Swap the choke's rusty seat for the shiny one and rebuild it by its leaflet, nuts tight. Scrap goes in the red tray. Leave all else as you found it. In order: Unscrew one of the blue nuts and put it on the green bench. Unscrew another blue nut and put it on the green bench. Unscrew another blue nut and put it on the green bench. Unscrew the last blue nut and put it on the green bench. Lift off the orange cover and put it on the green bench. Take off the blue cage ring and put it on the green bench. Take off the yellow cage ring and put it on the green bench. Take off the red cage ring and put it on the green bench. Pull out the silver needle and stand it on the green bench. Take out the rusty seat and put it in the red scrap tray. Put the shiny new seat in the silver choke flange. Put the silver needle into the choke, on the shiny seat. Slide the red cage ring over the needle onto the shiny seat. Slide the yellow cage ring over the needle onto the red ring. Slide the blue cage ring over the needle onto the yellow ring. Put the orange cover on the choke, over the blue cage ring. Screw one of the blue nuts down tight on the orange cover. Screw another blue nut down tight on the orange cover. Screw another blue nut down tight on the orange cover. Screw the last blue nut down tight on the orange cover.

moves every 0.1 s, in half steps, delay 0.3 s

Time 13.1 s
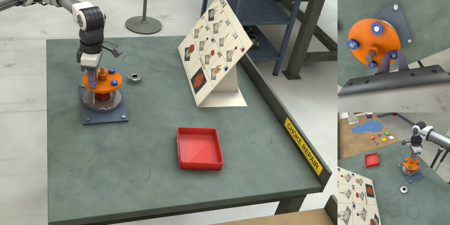C540 R448702520500600500505500400021e391653590

R500500500499382501500
R500500500500380500500
R500500500500380500500
R500500500499380501500
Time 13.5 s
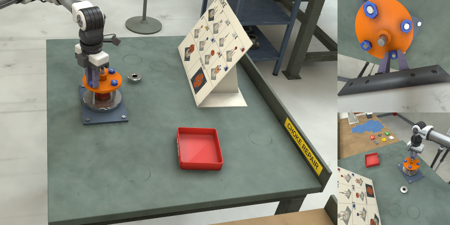C540 R448702520500600500586500448021e391650590

R500500500499380501500
R500500500500380500500
R500500500500380500500
R500500500499380501500
